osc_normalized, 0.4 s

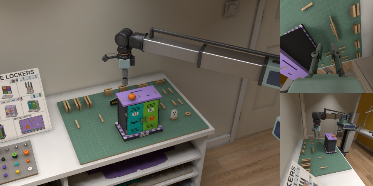R 726 628 182, -1 0 -100, 93 -37 -1, 24. Base. Camera -616 1138 1095, 75 -33 -57, -39 -92 1

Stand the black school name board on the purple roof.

[0.198, -0.018, -0.397, 0.000, -0.001, 0.443, 0.50, 0.000, 0.000, 0.000]
